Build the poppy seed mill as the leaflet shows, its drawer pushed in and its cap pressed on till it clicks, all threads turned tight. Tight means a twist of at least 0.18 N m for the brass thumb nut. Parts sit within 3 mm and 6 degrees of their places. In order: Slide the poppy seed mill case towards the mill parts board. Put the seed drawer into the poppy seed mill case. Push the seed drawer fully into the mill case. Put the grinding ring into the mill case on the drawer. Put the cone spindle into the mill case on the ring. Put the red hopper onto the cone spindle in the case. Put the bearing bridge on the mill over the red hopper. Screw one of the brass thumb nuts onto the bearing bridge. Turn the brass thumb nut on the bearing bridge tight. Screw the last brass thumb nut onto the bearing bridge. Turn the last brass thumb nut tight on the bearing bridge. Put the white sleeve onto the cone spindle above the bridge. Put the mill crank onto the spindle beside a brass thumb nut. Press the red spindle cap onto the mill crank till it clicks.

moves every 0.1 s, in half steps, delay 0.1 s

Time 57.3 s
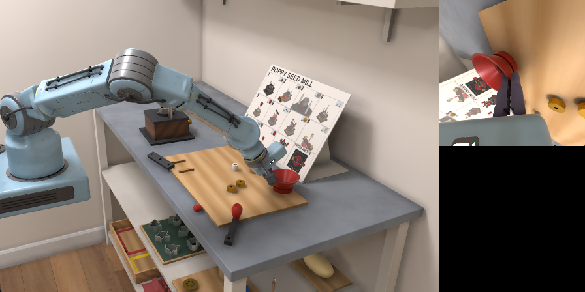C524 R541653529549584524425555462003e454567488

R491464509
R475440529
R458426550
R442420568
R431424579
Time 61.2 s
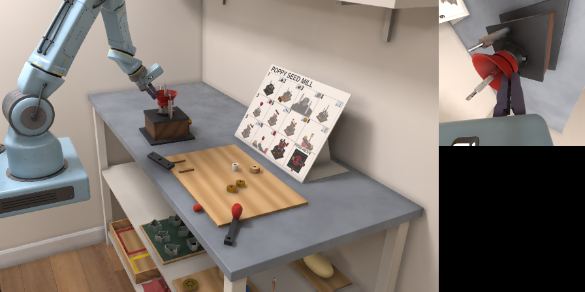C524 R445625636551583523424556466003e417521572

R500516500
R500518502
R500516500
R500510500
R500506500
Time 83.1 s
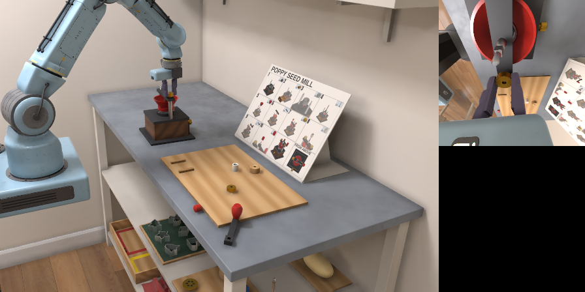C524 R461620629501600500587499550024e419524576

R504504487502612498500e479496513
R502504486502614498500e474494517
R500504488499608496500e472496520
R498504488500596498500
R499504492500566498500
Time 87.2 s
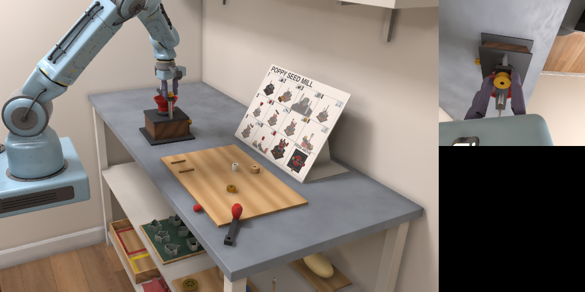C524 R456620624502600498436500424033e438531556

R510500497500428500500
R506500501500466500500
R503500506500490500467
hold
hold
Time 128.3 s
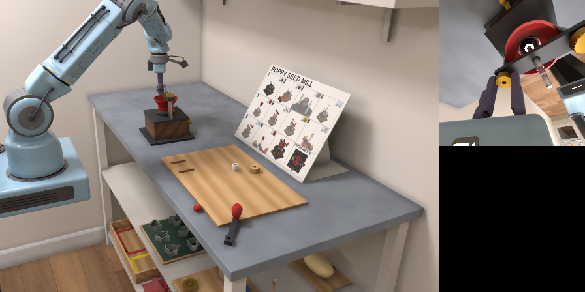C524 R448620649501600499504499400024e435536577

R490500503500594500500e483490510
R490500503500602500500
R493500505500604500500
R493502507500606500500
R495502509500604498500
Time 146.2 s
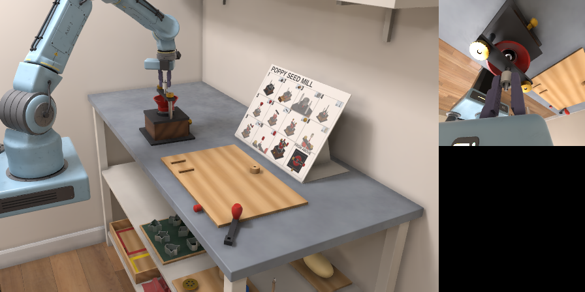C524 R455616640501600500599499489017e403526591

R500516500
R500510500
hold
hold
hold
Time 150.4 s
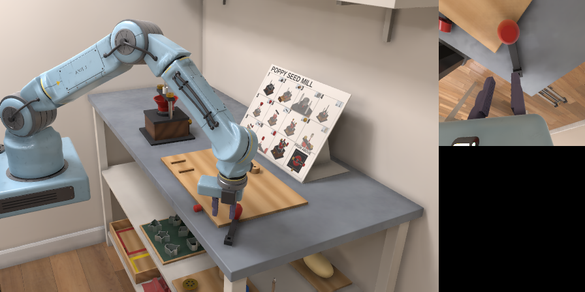C524 R509649474497599512597505478030e454553505

R506518485
hold
R500502500
hold
R500500500502502500500
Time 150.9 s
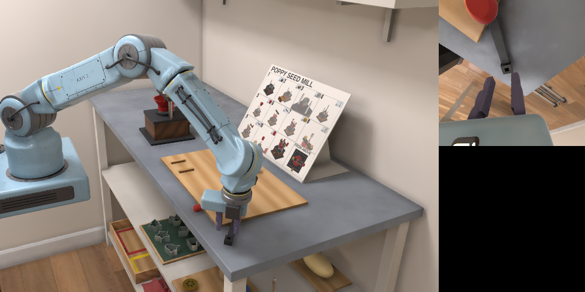C524 R511653468498599512597505478030e456559501

hold
R500500500500500500500
hold
hold
R500510500498498502500
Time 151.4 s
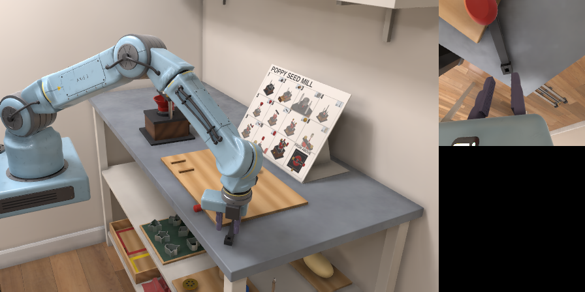C524 R511653468498599513597505477030e456559501

R502522502497498506500
R505532505497498506500
R503534506
R499528504
R498518502498500500500
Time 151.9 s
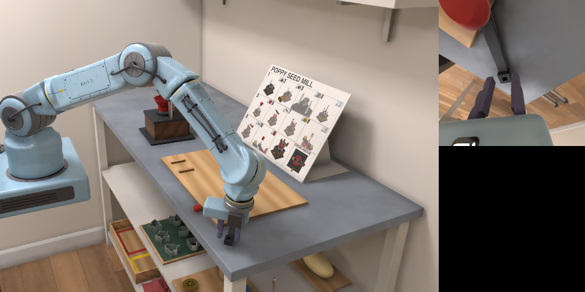C524 R511660469494599511597508479030e459563502

R498508502
R498502500
hold
hold
R500500502500500500470
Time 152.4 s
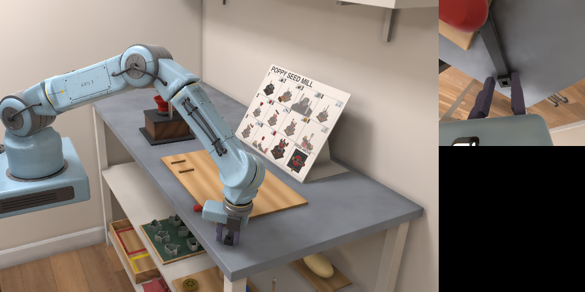C524 R511662469494599510597508479030e459564502

hold
hold
hold
hold
hold
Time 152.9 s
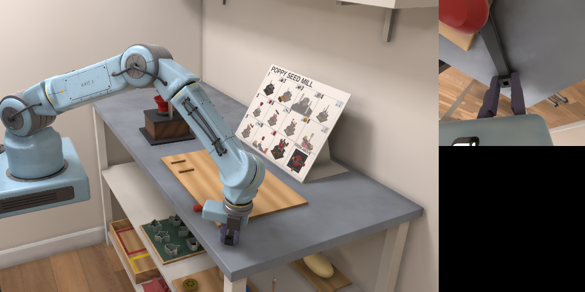C524 R511662469494599510597508479019e459564502

hold
hold
R498486500
R497472506
R492452529500498500500
R483442555
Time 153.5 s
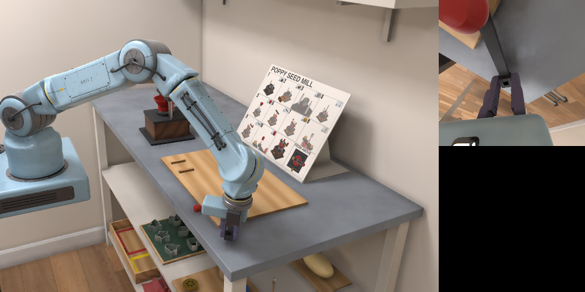C524 R510658471494599509597508479019e458562503

R474434584500494500500
R468440601500490500500
R466444611498490500500
R464448617498490500500
R464452617500488500500
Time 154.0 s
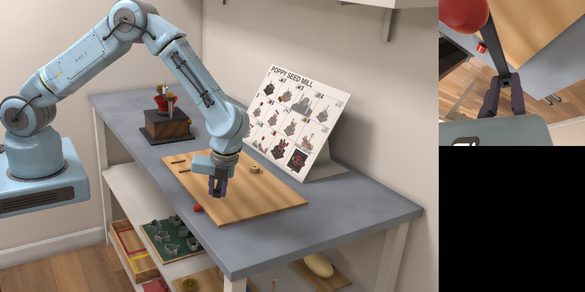C524 R502642496495600508599507486019e450542519

R463452620500486498500
R463454620498486498500e445444561
R464456617498486498500e449452557
R464458615498484500500e449458557
R463458622498484498500
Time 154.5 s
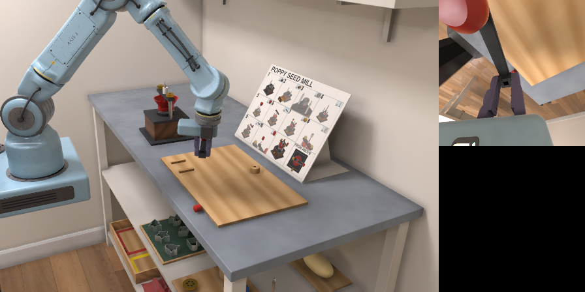C524 R492629528496600505600504499019e436526537

R463460622498484498500
R462462618500484498500
R463464620500484498500
R463464620498486498500
R465464619498486498500
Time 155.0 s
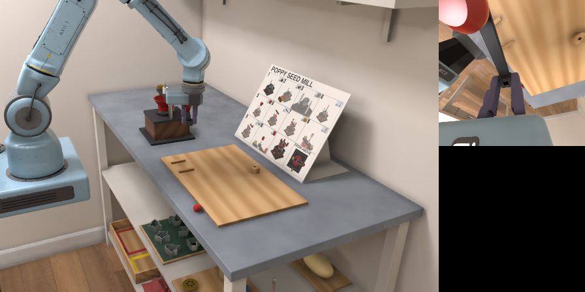C524 R481619561497600502599502514019e421517552

R463464624500484498500
R461466624500484498500
R465468619500486498500
R463470624500486498500
R463472624500486498500
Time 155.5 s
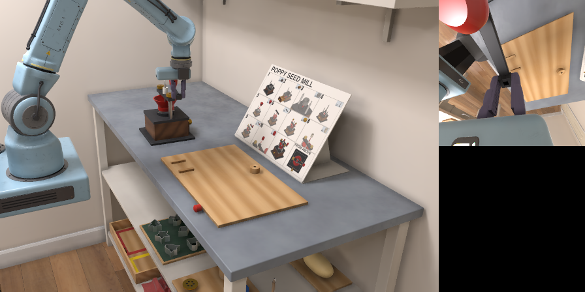C524 R470609594499600501596500527019e410514562

R461474624500486498500
R461476622500488498500
R464482617500490498500
R466488613500490498500
R470498595
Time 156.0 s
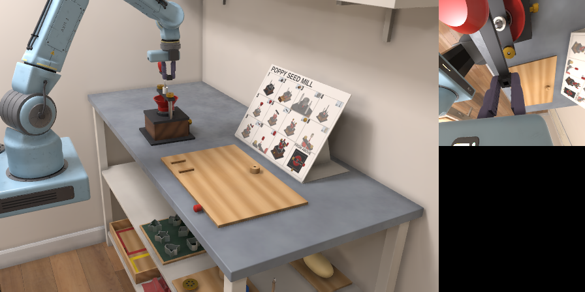C524 R459603627501600499593499538019e405517575

R475504574500496500500
R487510544
R495512521e507508509
R499508506e506502499
Re502500498
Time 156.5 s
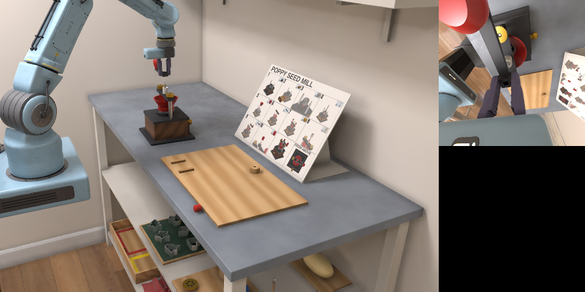C524 R455605641502600499592499540019e405522585

hold
hold
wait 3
R500504500
R500512500
R500518500
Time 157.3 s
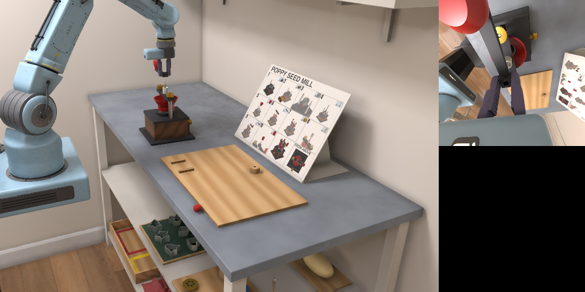C524 R455606641502600499592499540019e406523585

R500520498
R500524498
R500526500
R502524500
R500520500
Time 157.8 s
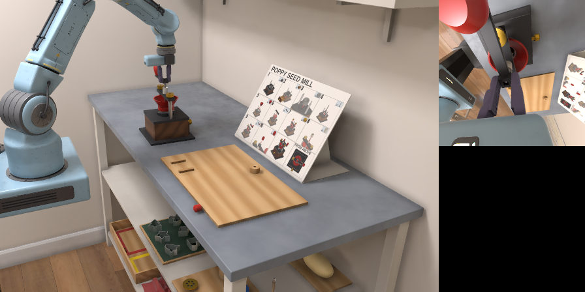C524 R455612641502600499592499540019e407524586

R500516500
R500510500
hold
R500500500
hold
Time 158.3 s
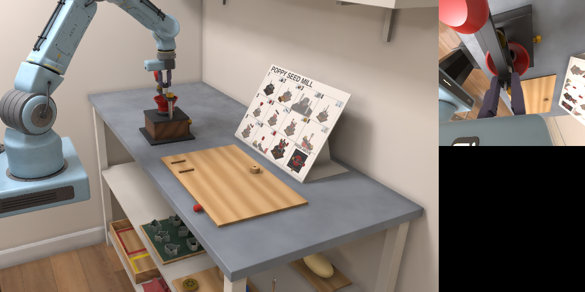C524 R455615641502600499592499540019e408525588

hold
R500500500500500500510
R500500500500500500507
hold
hold
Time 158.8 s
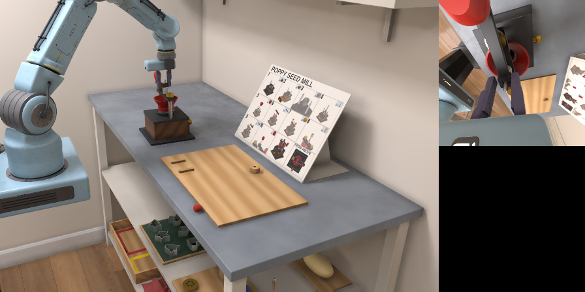C524 R455615641502600499592499540026e408525588

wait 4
R502496502
R502486500
R503466492
R503452477
R506464437
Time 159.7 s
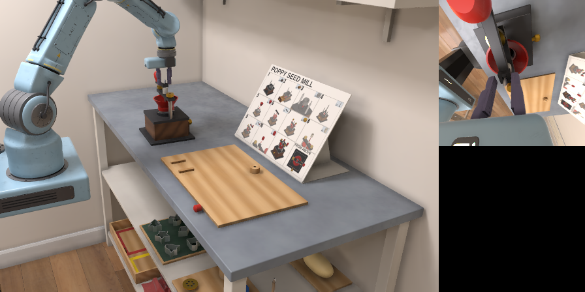C524 R455612640502600499592499540026e407524586

R511488394
R514510369502502500500
R512524369506506501500
R512534371517518506500
R513534377527530509500
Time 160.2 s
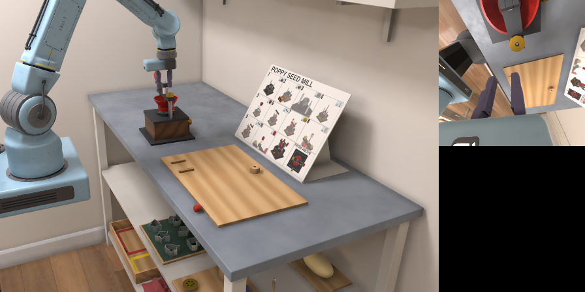C524 R458610613501600501592498538026e405515570

R513532394531536508500
R511528412533536506500
R512526420535536506500
R511524426535534504500
R511522430534534500500
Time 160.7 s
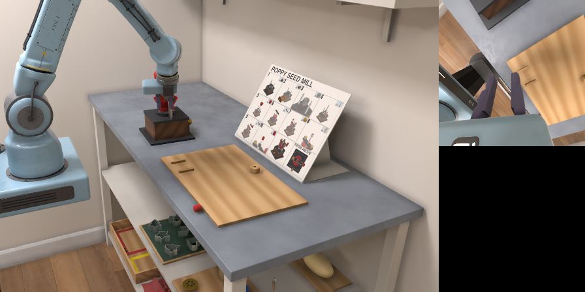C524 R462619586499595531600498507026e410511551

R512522432534536498500
R512522432536534495504
R514522434535534492500
R516522432533536490500
R516522432533536488500
